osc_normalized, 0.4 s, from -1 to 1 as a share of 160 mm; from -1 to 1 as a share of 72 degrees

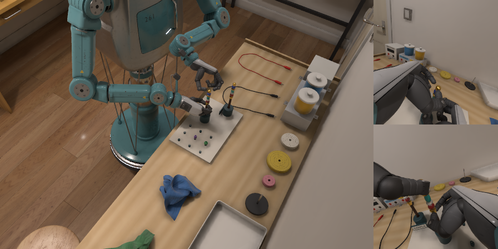R 438 -28 108, 19 84 -50, 98 -22 0, 0, tips 18 34 107, 19 54 109, 7 44 63. L 437 -31 192, 62 -55 -56, -67 -75 -1, 12, tips 17 -28 106, 17 -66 108, 6 -43 74. Base. Camera 891 -759 1133, -36 47 -81, 75 66 5

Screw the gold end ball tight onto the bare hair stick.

[0.000, 0.000, 0.000, 0.000, 0.000, 0.000, 1.00, 0.000, 0.000, 0.000, 0.000, 0.000, 0.000, 0.000, 0.000, 0.000, 0.014, -0.012, -0.013, 0.000, 0.000, 0.000, 0.80, 0.000, -0.023, 0.000, 0.001, 0.015, 0.002, 0.000, 0.000, 0.000, 0.000, 0.000, 0.000]
